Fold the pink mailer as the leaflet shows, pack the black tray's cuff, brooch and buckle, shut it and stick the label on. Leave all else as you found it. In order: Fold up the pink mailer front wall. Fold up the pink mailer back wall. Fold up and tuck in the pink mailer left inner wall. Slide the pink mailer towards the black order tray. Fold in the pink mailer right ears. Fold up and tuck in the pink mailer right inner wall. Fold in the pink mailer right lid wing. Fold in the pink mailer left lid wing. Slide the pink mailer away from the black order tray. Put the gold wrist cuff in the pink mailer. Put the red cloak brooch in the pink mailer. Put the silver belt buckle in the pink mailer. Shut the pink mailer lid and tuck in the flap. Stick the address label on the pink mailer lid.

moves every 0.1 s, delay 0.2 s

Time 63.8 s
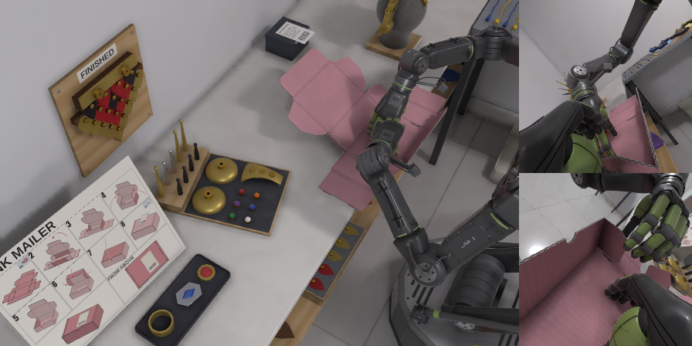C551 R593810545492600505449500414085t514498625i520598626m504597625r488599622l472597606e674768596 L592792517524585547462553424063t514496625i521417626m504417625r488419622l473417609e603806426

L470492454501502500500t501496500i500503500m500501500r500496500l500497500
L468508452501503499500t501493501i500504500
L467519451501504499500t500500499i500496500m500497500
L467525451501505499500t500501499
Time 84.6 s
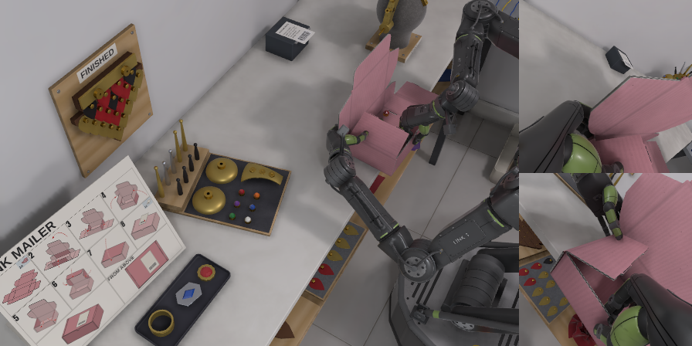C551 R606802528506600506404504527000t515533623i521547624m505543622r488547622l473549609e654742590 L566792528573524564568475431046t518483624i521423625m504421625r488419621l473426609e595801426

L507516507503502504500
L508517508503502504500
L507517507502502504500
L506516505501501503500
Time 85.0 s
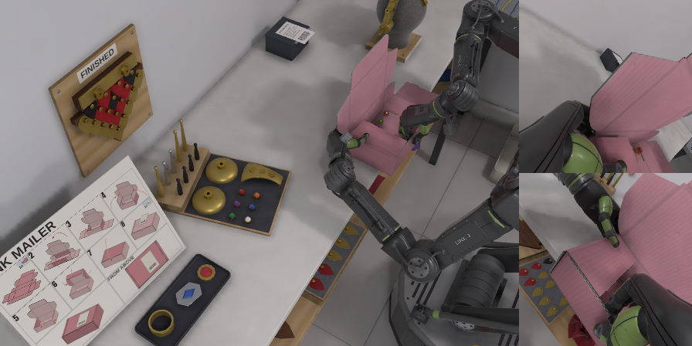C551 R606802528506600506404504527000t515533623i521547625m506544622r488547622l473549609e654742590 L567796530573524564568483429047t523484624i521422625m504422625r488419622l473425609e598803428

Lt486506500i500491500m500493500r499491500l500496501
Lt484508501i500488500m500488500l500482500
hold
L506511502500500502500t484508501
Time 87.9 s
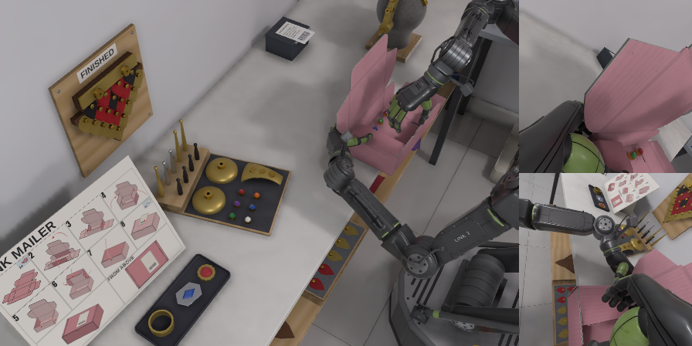C551 R599779521506600498407505464057t515511624i521583625m504583625r488583622l472585609e660734595 L568797532573525563567485428070t522496625i521411625m504411625r487410622l473410609e598803430

R480506481495469500500 Lt473505495
R485512486496477500500e481517484 Lt472502495
R494522494498489500500e493515493 Lt476502496
R500528499e501516499 Lt477503496
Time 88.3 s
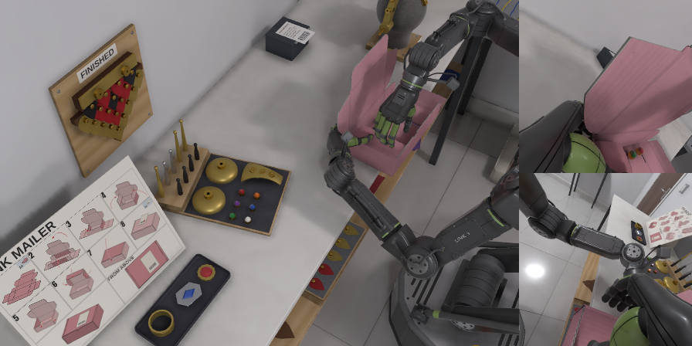C551 R590782513510599494433502426057t515511624i521583625m504583625r488583622l472585609e652742589 L568798532573525563567485428072t522498624i521411625m504411625r487410622l473410609e598803430

R501529500e503517500 Lt478504496
R500530499e502517499 Lt479505496
R499530497e500516497 Lt480505496
R497529495e497515494 Lt481505496
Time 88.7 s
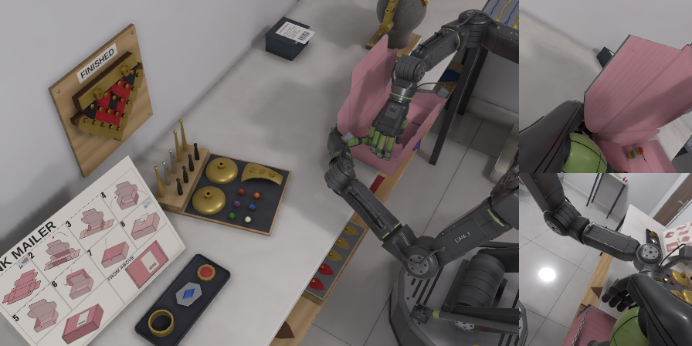C551 R589793511510599493441500419057t515511624i521583625m504583625r488583622l472585609e651749587 L568798532573525563567485428072t523498624i521411625m504411625r487410622l473410609e599803430

R495529492t500501500i500499500m500499500r500499500l500498500e496513493 Lt484505497
R495521493i500495500m500495500r500495500l500495500e496511493 Lt485505497
R498509496l500495500 Lt487505497
Ri500495500m500495500r500495500l500495500 Lt488505497
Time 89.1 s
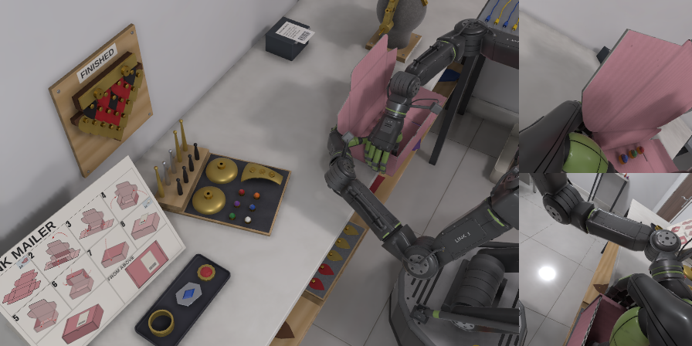C551 R587807509511599493441501419058t515509624i521582625m504583625r488583622l472584609e649756584 L569799533573526563567485427074t522501623i521411625m504411625r487410622l473410609e599804430

R501499499t500501500i500495500m500495500r500495500l500494500 Lt488504498
Ri500495500m500495500r500495500l500494500 Lt487504498
Ri500495500m500495500r500495500l500494500
Ri500495500m500495500r500494500l501494500 Lt487501498
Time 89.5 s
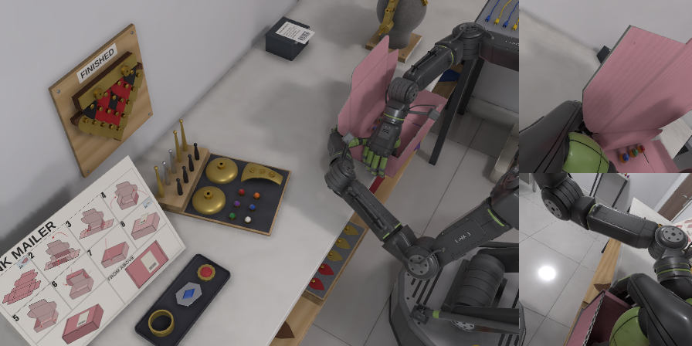C551 R587808508510599493441500419052t515510624i521577625m504577625r488577622l472578609e649756584 L569799532573526563567485427078t524504622i521411625m504411625r487410622l473410609e599804430

Ri500496500m500495500r500494500l501494500 Lt486502499
Ri500496500m500495500r500494500l500495500 Lt486501499
Ri500496500m500495500r500494500l500495500 Lt486502499
Ri500496500m500495500r500494500l500495500 Lt486501499
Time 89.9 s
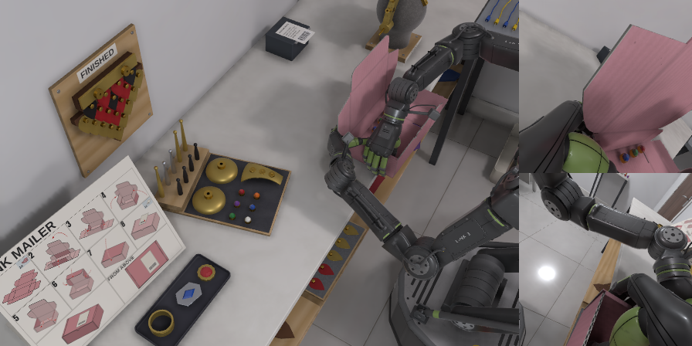C551 R587808508510599493441500419046t516509624i521570625m504571625r488570622l473570609e649756584 L569799532573526563567486427078t525504621i521411625m504411625r487410622l473410609e599804430

Ri500496500m500495500r500494500l500495500 Lt485503498
Ri500496500m500495500r500494500l500495500 Lt485501498
Ri500495500m500494500r500494500l500495500 Lt487503499
Ri500495500m500494500r500499499l500495500 Lt486504499
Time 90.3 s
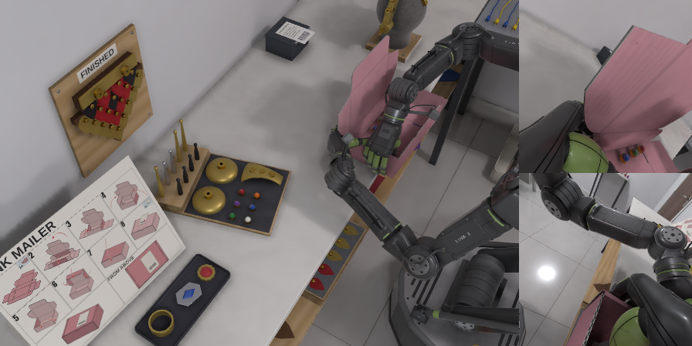C551 R587808508510599493441500419041t516509624i521566625m504565626r488563622l472564609e649756584 L569799532573526563567486427078t526504622i521411625m504411625r487410622l473410609e599804430

Ri500495500m500499499l500495500 Lt484505499
Ri500495500m500500499l501500500 Lt482501499
Rt499507500i500499500m500498499l501499500 Lt482501499
Rt501525497i500492497m500493498r500498500l501498499 Lt483502499
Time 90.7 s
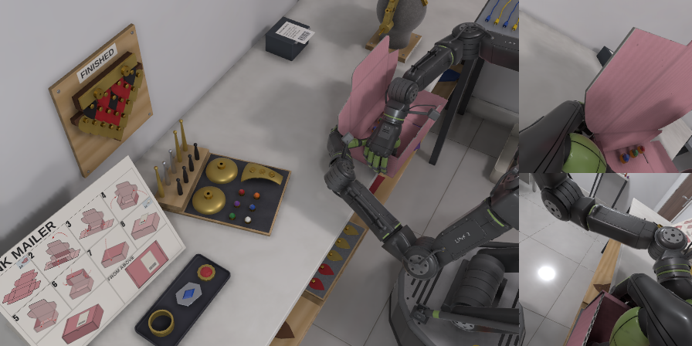C551 R586808508510599493441500419037t516508624i521561625m504560626r488561622l472559609e649756584 L568799532573526563567485427079t529505621i521411625m504411625r487410622l473410609e599804430

Rt502540491i499483493m501488496r500496499 Lt485503499
Rt504546485i499477489m501485493r500495498l500496499 Lt483503499
Rt503531488r500495498l500496499 Lt481501499
Rt504530487i499476489m500483493r500498500l500496499 Lt482502499
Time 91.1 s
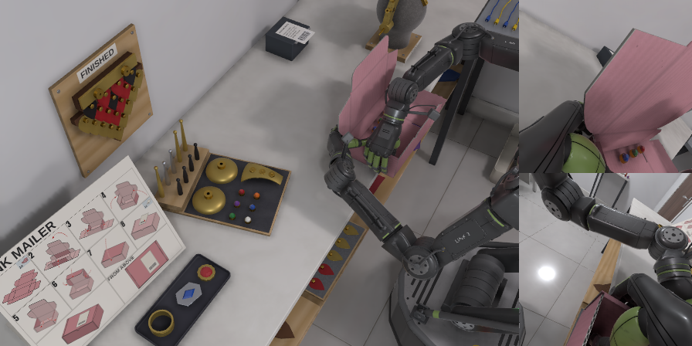C551 R587808508510599493441500419016t516526623i521556624m504557625r488559621l473558609e649756584 L568799532574526563567485427078t529505621i521411625m504411625r487410622l473410609e599804430

Rm500483494l500496499 Lt481501499
Rt504529487i500476490m499482494l500496499 L502507498
Rm497484493r501497499l500496499 L502504498t485502500
Rr501496499l501496499 L502502498t481501500
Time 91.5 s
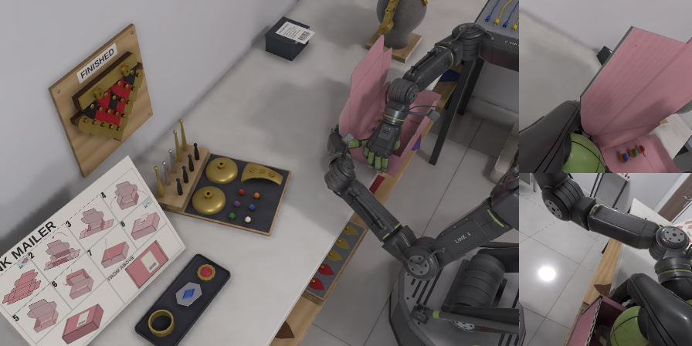C551 R586808508510599493441500419004t516534622i521551624m508553625r487556621l473556609e649757583 L569799532573526563567485427079t529505621i521411625m504411625r487410622l473410609e599804430

L502501498t484502500
Rt504531485i498478488m501484491r500499500l501496499 L502499498t482501499
L501498498
L501497499t485501498
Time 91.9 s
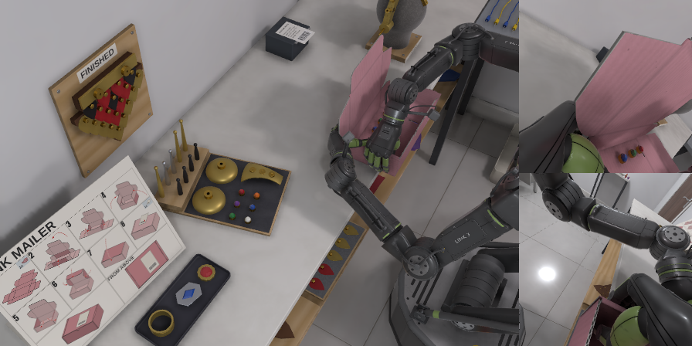C551 R586808507510599492441500419003t516532622i521550625m504551626r488554620l472555609e649756583 L569798532573526563567486427078t523504622i521411625m504411625r487410622l473410609e599803430

L501497498t486502498
Rr500498499l502495499 L500498498
hold
Lt492502499
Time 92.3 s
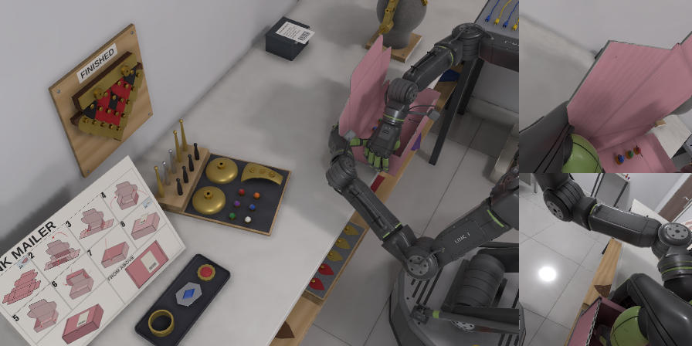C551 R586808507510599492442500419003t516532622i521550625m504551626r488554620l472554609e649757583 L569796532573526563567486427076t514502621i521411625m504411625r487410622l473410609e599803429

L500501498
Lt493502499
Rl502494498 Lt494503498
hold
